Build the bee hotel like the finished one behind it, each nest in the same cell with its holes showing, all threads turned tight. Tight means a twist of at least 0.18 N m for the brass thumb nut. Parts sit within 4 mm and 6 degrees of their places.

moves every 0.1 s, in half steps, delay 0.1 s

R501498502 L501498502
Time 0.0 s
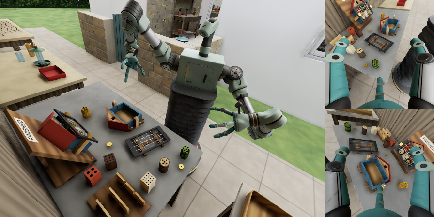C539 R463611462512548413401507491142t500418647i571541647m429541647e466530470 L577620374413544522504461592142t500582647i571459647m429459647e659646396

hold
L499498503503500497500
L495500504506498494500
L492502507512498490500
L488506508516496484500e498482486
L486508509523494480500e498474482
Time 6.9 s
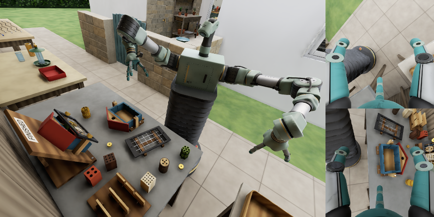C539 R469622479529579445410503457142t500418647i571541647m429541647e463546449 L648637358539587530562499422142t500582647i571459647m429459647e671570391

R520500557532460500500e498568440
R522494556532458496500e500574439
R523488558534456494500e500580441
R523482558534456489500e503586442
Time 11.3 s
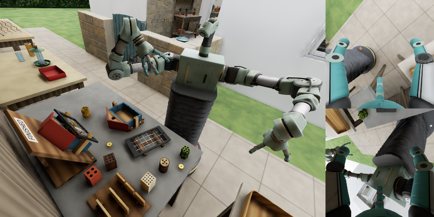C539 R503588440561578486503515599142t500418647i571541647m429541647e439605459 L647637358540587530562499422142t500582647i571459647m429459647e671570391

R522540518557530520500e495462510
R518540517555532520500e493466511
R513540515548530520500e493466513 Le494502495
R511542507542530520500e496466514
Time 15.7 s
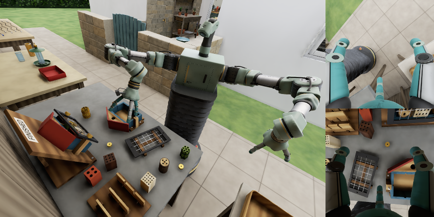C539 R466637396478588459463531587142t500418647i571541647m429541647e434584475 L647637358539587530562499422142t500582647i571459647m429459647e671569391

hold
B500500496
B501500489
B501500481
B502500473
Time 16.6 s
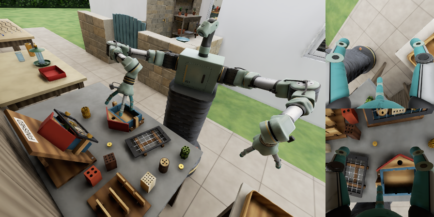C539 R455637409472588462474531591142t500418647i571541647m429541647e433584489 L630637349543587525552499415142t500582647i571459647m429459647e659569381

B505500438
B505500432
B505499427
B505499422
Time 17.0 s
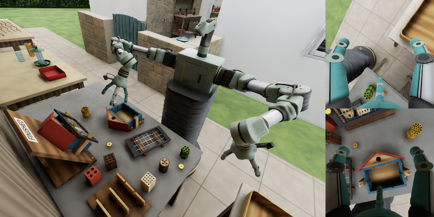C539 R441637431466588467491531595142t500418647i571541647m429541647e434584512 L602637340547587517536499407142t500582647i571459647m429459647e638569366

R501498504 B506499419
B506499415
B506499414
B506499412
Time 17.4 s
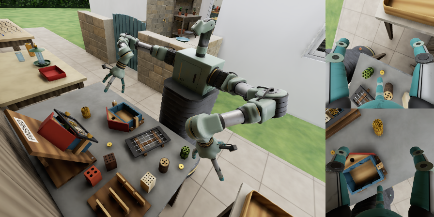C539 R430637462460588476513531594142t500418647i571541647m429541647e442584542 L565637336550587506513499401142t500582647i571459647m429459647e607569354

B507499411
B507499411
B506499412
L503498501 B506499414
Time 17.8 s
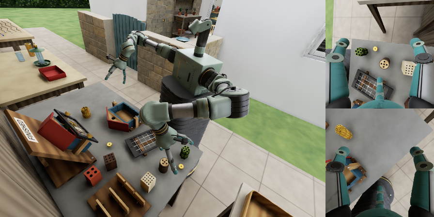C539 R426637498455588487536531588142t500418647i571541647m429541647e457584572 L525637342549587493488499401142t500582647i571459647m429459647e570569349

L504498501500500500500 B506499416
B506499419
B505499422
L503498501 B505499427
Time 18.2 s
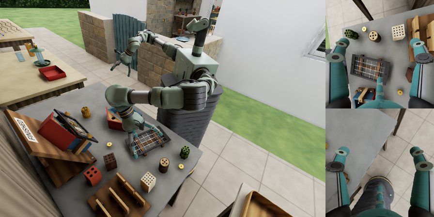C539 R430637531453588498556532577142t500418647i571541647m429541647e479584596 L491637356547587482465499406142t500582647i571459647m429459647e535569352

B505499432
B504499438
B504500444
B503500451
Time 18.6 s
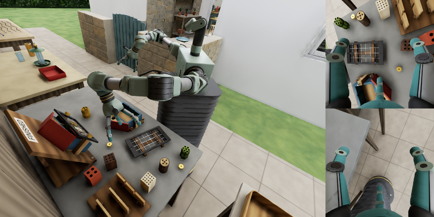C539 R440637557454588507570531565142t500418647i571541647m429541647e501584612 L466637373542587473448499415142t500582647i571459647m429459647e508569362

B503500458
B502499465
B502500473
B502500481
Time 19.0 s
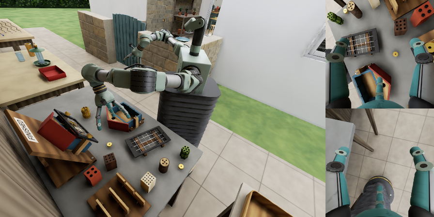C539 R448637571455588512577532556142t500418647i571541647m429541647e516584619 L453637386539587469438499421142t500582647i571459647m429459647e491569370

B501500489
hold
hold
hold
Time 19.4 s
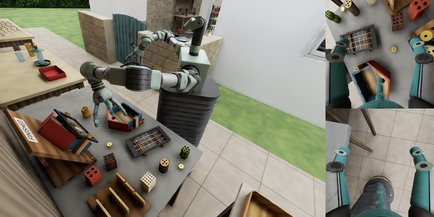C539 R450637574455588514578531554142t500418647i571541647m429541647e521584621 L449637389538587467436499423142t500582647i571459647m429459647e487569373

L514506472501502510500t500492500i493504500m507504500
L527516445504502520500t500488500i489506500m511506500
L540524420506506540500t500489500i490506500m510506500
L546526412507508554500t500492500i491505500m509505500
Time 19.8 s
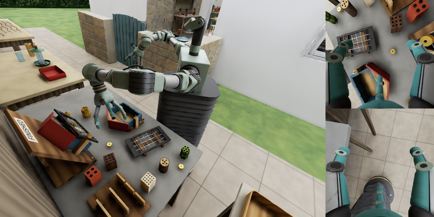C539 R450637574455588513578531554142t500418647i571541647m429541647e521584621 L452639384533589468436496424128t500572647i562464647m438464647e490570369

L548526413507510567500t500494500i490506500m510506500
L546526418506510572500t500495500i490506500m510506500
L546528418504510572500t500494500i491505500m509505500
L546530414500510567500t500493500i490506500m510506500
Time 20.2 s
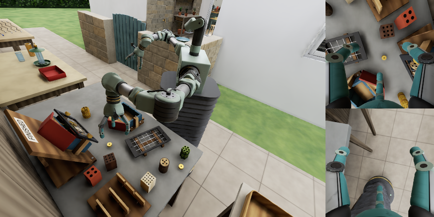C539 R450636574455588514578532554142t500418647i571541647m429541647e521584621 L458643370497595470437475427105t500564647i551471647m449471647e514580349

L552536400495506544500t500492500i490506500m510506500
L554538386492500513500t500492500i490506500m510506500
L548538388490494476500t500492500i490506500m510506500
L541534399491490451500t500491500i490506500m510506500
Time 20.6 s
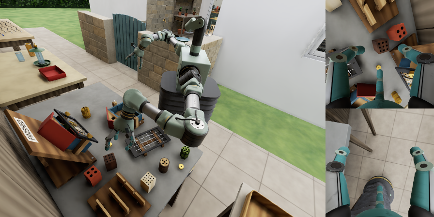C539 R450636574455588514578531554142t500418647i571541647m429541647e521584621 L465649353475591469442460429081t500554647i539477647m461477647e541600341

L533528412494488435500t500492500i489506500m511506500
L531526419497488430500t500489500i495503500m505503500
L532528416499488431500t500488500i495503500m505503500
L535528413500488435500t500488500i496502500m504502500
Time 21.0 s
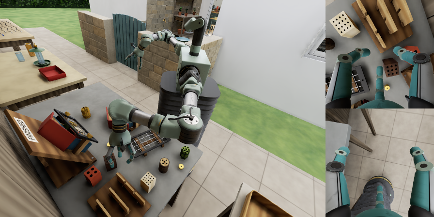C539 R450637574455588514578531554142t500418647i571541647m429541647e520584621 L472655338510593466435480426058t500542647i529483647m471483647e537597341

L537526417501490449500t500497499i495503499m505503499
L534522428500492466500t500486495i481511492m519511492
L523514453499496484500t500497499i497502499m503502499
L514504477t500487497i488507495m512507495
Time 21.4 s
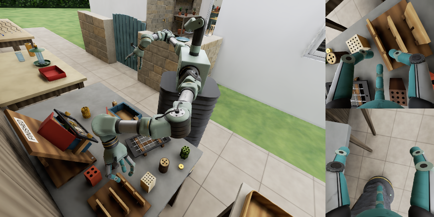C539 R450637574455588514578531554142t500418647i571541647m429541647e521584621 L478660325537587468437498423030t500529644i518490643m482490643e526593344

Lt500502502i509494503m491494503
L502496499500500500500
L503496501
Lt500502501
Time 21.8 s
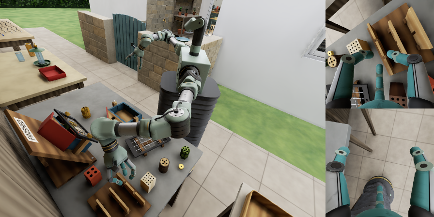C539 R450637574455588514578531554142t500418647i571541647m429541647e521584621 L479660323538587468437499422039t500529646i523486646m477486646e526593344

hold
Li501500501m499500501
hold
L501496504
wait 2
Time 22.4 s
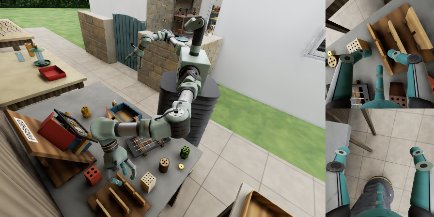C539 R450637574455588514578531554142t500418647i571541647m429541647e521584621 L479660323538587468437499422044t500530647i526485647m474485647e526593344

L501496502
hold
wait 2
L511514496t500495500i495503500m505503500
L518530490
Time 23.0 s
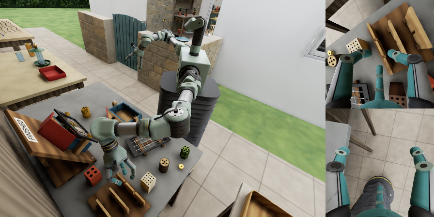C539 R450637574455588514578531554142t500418647i571541647m429541647e521584621 L479660323538587468437499422044t500530647i526485647m474485647e525593344

L526548483t500495500i495503500m505503500
L527552481t500495500i495503500m505503500
L526550481t500495500i495503500m505503500
L520540485t500495500i495503500m505503500
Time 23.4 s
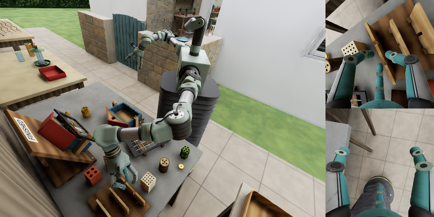C539 R450637574455588514578531554142t500418647i571541647m429541647e521584621 L483669320539587468437500422027t500522647i519489647m481489647e527596343

L514524491t500495500i495503500m505503500
Lt500495500i495503500m505503500
Lt500495500i495503500m505503500
Lt500495500i495503499m505503499
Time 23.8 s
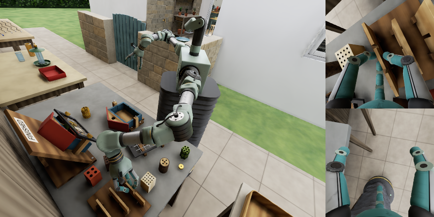C539 R450637574455588514578531554142t500418647i571541647m429541647e521584621 L484673319538587468437500422015t500516647i513492647m487492647e528597343

Lt500495500i495503499m505503499
Lt500500499i499501500m505503500
Lt500501499m505504499
Lm505504499
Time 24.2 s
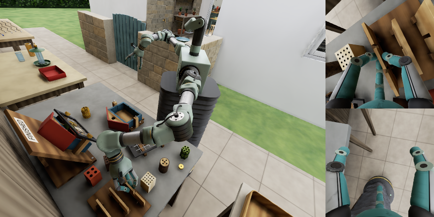C539 R450637574455588514578531554142t500418647i571541647m429541647e521584621 L484673319538587468437499422010t500515647i511493647m491494648e528597343

Lt500495498i494504497m506504496
Lt500485493i483510489m515510489
Lt500478488i475514481m524515480
Lt500476486i474515479m525516478
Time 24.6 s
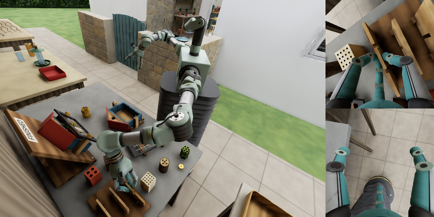C539 R450637574455588514578531554142t500418647i571541647m429541647e521584621 L484673319538587468437499422003t500514646i507496645m495495645e528597343

Li476515480m524516479
L503492501
L503476501
L503448501
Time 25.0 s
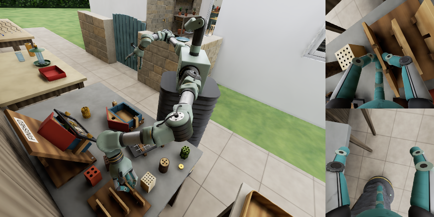C539 R450637574455588514578531554142t500418647i571541647m429541647e521584621 L484672319538587468437499422002t500513646i506496645m496495645e528597343

L499414511
L495380525
L486378555
L471400595
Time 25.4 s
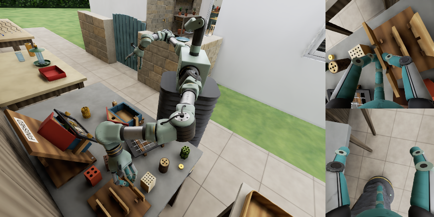C539 R450637574455588514578531554142t500418647i571541647m429541647e521584621 L484659321538587468437499423002t500513646i506496645m496495645e531596342

L459436630
L451466650
L450484659498500501500
L450494661e406466540
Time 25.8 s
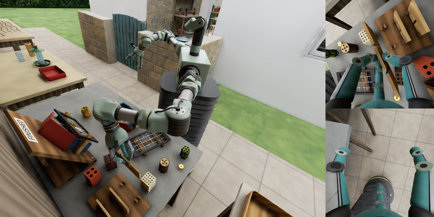C539 R450637574455588514578531554142t500418647i571541647m429541647e521584621 L476649341538587468437499423002t500513646i506496645m496495645e525591344

L452496660e395464552
L452496660
L452498660
L450498661e388488577
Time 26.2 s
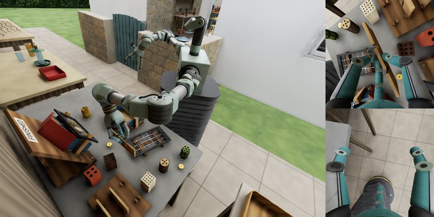C539 R450637574455588514578531554142t500418647i571541647m429541647e521584621 L468648366537587467436498423002t500513646i506496645m496495645e509586351

L450498661e387490588
L452498660
L458498660500500500500
L465498662
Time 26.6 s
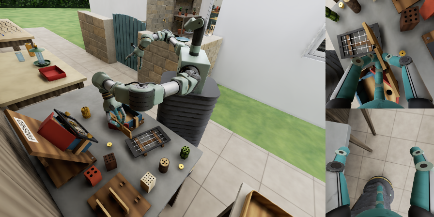C539 R450637574455588514578531554142t500418647i571541647m429541647e521584621 L459648392538586467437498423002t500513646i506496645m496495645e491584364

L474498663
L485498666501500502500
L498502660
L511510654
